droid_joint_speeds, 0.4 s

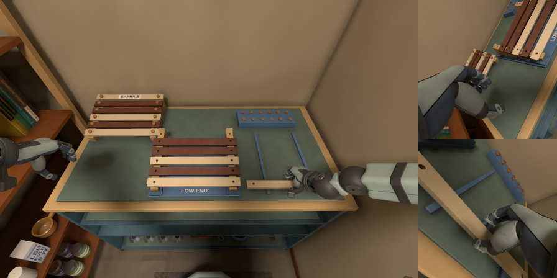R joints 121 54 17 117 14 30 -49, 466 -307 32, 1 0 -100, 100 1 1, 26, tips 13 20 104, 20 58 105, 5 58 105, -9 34 54. L joints 170 17 -46 124 -32 -19 -53, 396 379 257, 1 -1 -100, -94 34 -1, 45, tips 13 -11 104, 18 -68 105, 3 -68 106, -11 -68 102. Torso joints 739. Base. Head 0 49. Camera 131 0 670, 66 0 -75, 0 -100 0

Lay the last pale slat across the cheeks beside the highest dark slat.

[0.41, -0.02, -0.02, 0.17, 0.34, -0.12, 0.23, 0.87, 0.000, 0.003, 0.002, -0.001, -0.004, -0.001, 0.001, -0.003, 0.001, 0.000, 0.000, -0.006, 0.00, 0.00, 0.00, 0.00, 0.00, 0.00, 0.00, 0.44, 0.000, 0.000, 0.000, 0.000, 0.000, 0.000, 0.000, 0.000, 0.000, 0.000, 0.000, 0.000, 0.000, 0.000, 0.000, 0.000, 0.00, 0.00]
